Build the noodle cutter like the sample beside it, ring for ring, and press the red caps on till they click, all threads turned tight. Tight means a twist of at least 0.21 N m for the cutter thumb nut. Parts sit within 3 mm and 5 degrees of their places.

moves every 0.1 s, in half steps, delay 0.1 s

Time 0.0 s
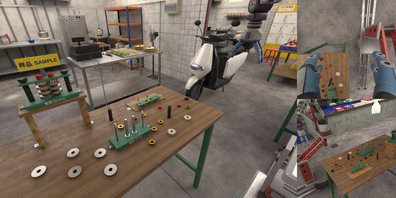C529 R631550453499600500564500423126t518426647i518574647m482574647r482426647e632456363

hold
B502500497
B509500488
B517500476
B526501464
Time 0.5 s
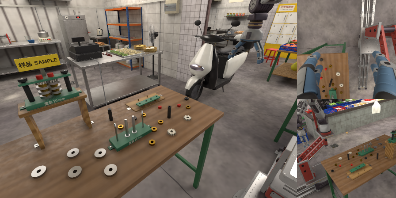C529 R632550452499600500563500422126t518426647i518574647m482574647r482426647e631456363

B533501453
B540502444
B545505436
B548508430
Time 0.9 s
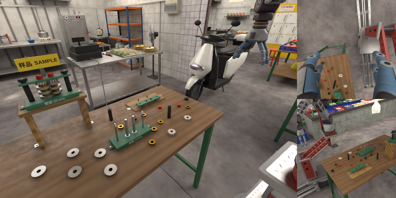C529 R637550448499600500550500413126t518426647i518574647m482574647r482426647e623456361

B550511425
B550513423
B548515423
B545518424
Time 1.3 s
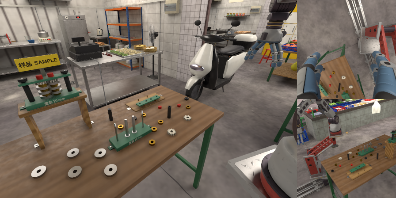C529 R647550438499600500529500404126t518426647i518574647m482574647r482426647e614456356

B540519428
B535519434
B529518441
B524516449
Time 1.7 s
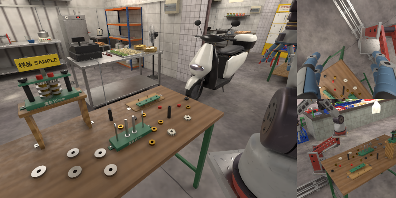C529 R658550424499600500508500400126t518426647i518574647m482574647r482426647e608456351

B518513459
B512510471
B507506483
hold
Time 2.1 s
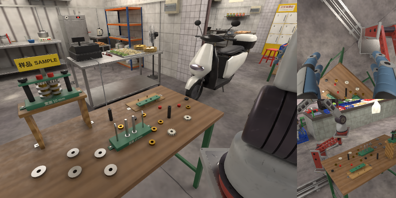C529 R665550415499600500497500400126t518426647i518574647m482574647r482426647e606456348

hold
R488494497t500501500 B500500500
R469490495t500504500i500496500m500496500r500504500
R441488491t500507500i500493500m500493500r500507500
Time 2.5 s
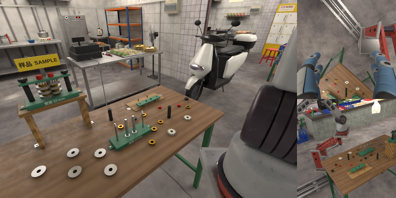C529 R663549414500600500496500400126t518427647i518573647m482573647r482427647e605456347

R416490487500498500500t500509500i500490500m500490500r500510500
R398490483500492500500t500510500i500490500m500490500r500510500
R394494481500482500500t500508500i500490500m500490500r500510500
R393496482500470500500t500506500i500490500m500490500r500510500
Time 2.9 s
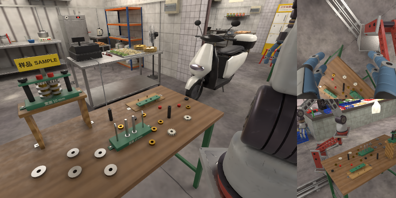C529 R644547411500600500501500400106t518439647i518561647m482561647r482439647e594449342

R393498482500460503500t500505500i500489500m500489500r500511500
R393498482500452503500t500506500i500489500m500489500r500511500
R394500481498448501500t500507500i500489500m500489500r500511500
R393500482500444500500t500508500i500489500m500489500r500511500
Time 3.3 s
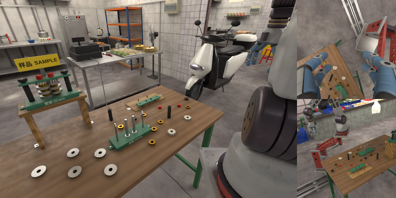C529 R621547407500600500532500405085t518447647i518548647m482548647r482452647e582443333

R393500482500442500500t500508500i500489500m500489500r500511500
R393500482500438503500t500508500i500489500m500489500r500511500
R394500484500434503500t500508500i500495500m500495500r500505500
R394500484498430501500t500508500i500495500m500495500r500505500
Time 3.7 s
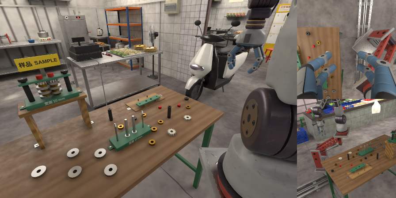C529 R597547403500600500570500429062t518457647i518535647m482535647r482465647e572440325

R393502482498428501500t500509500
R393502482500428503500t500505500
R394502481500426503500t500505500
R394502484500422500500t500504499i500494499m500494499r500506499
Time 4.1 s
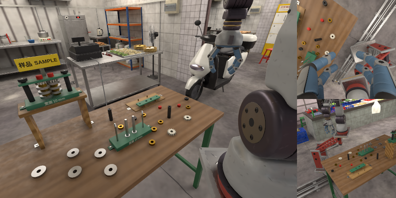C529 R574547399500600500597500476050t518466647i518532647m482532647r482468647e566438318

R394502484500422500500t500503500i500499500m500499500r500501500
R393502482500422503500t500501500
R393504482500420503500i500502500m500502500r500498500
R392504485498420501500
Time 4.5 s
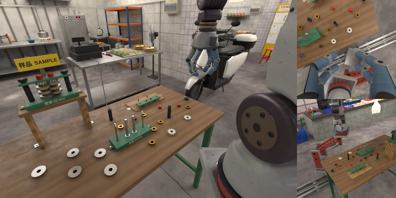C529 R553547395501600500596499527045t518469647i518530647m482530647r482470647e563438314

R392504485498422501500
R392504485498422501500
R394504484498422501500
R393504482498422501500
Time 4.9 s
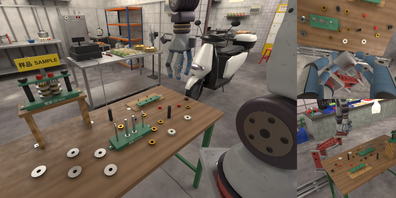C529 R527548391501600500558500582046t518469647i518531647m482531647r482469647e559438316

R391504483500424503500
R392504485500426503500
R392504485498428501500
R391504483498432501500
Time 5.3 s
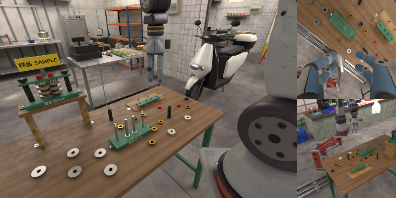C529 R504549387501600500504500600046t518469647i518531647m482531647r482469647e552439320

R393506482498434501500
R394506484498438501500
R393506482500442503500
R393506482500444503500
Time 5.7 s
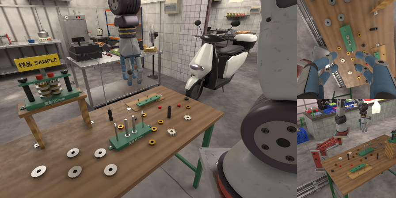C529 R480550383502600500457501590046t518469647i518531647m482531647r482469647e541442326

R393506482500448500500
R394506484500454500500
R393506482498458501500
R393508482500470503500
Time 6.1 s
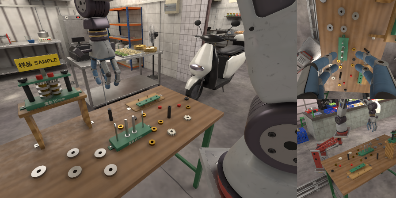C529 R457551379502600500426501568046t518469647i518531647m482531647r482469647e527447330

R395510483501482502500
R404508484501492502500
R416508487
R441504491
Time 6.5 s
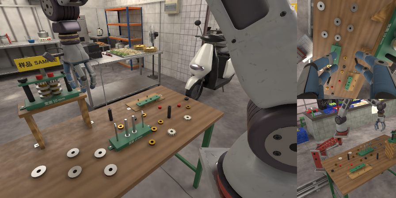C529 R435553375501600501419501558046t518469647i518531647m482531647r482469647e513455332

R464504494
R483502497
R494502499
R500498500
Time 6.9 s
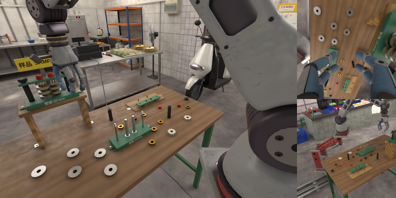C529 R428554374501600501419500558046t518469647i518531647m482531647r482469647e506459333

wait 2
R498504497
R495514494
R492540489500502500500
R489566485500504500500
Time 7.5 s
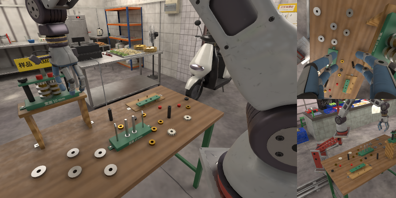C529 R427555373501600501419500558046t518469647i518531647m482531647r482469647e506460333

R487586482500508500500
R486594481500512500500
R482598479500516500500
R482596479498516501500
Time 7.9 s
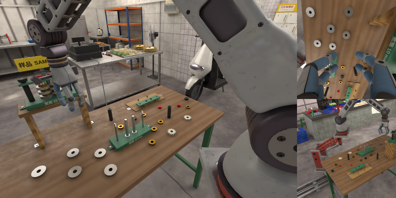C529 R425572370501600500422500563046t518469647i518531647m482531647r482469647e499465334

R483596477498516501500
R482596476500516500500
R481594474500516500500
R481592474501514502500
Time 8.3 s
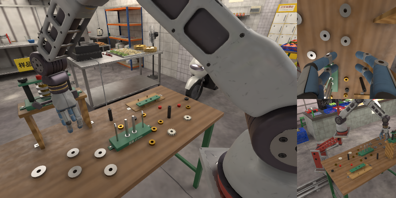C529 R420594365501600500431501572046t518469647i518531647m482531647r482469647e490475335

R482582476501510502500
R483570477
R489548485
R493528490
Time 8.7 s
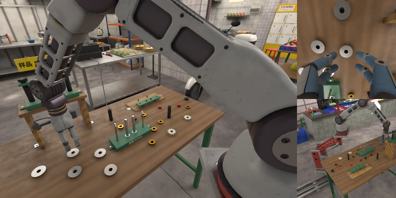C529 R417611360501600500437500577046t518469647i518531647m482531647r482469647e481485335

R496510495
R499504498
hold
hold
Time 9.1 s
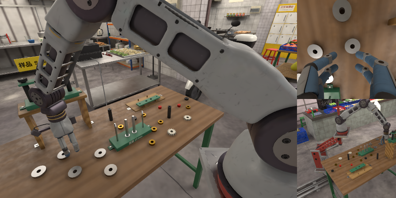C529 R416615358501600500436500577046t518469647i518531647m482531647r482469647e479488335

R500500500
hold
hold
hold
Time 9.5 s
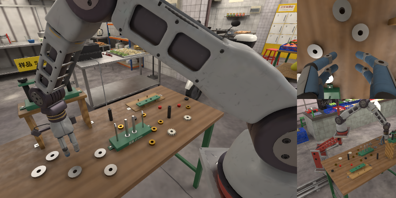C529 R416615358501600500436500577046t518469647i518531647m482531647r482469647e479488335

R497490500
R492482499
R472482496
R455488493
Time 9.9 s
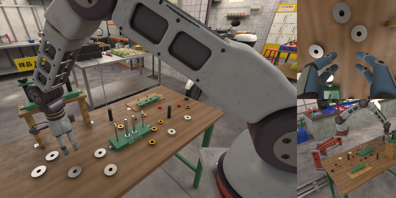C529 R414613358501600500436500577046t518469647i518531647m482531647r482469647e480487334

R447502492
R448512494500502500500
R461516494
R478512497
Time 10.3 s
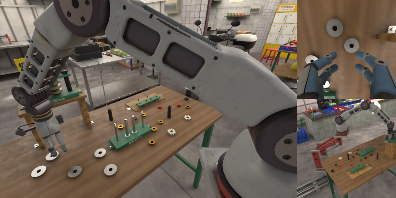C529 R403614357501600500437501578046t518469647i518531647m482531647r482469647e475494333

R490506500
hold
R500502500
hold
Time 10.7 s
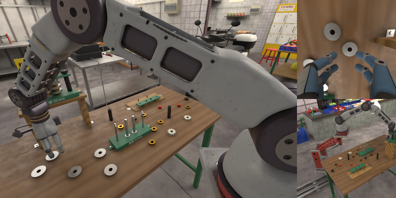C529 R401615356501600500437500578046t518469647i518531647m482531647r482469647e473497333

R500500500
hold
hold
hold
R489512498
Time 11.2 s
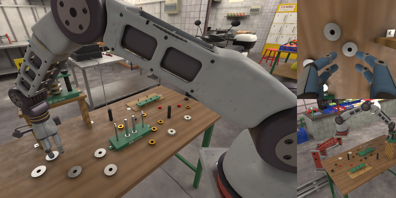C529 R401615356501600500437500578046t518469647i518531647m482531647r482469647e473497333

R476524495
R471530494
R476526495
R485524496
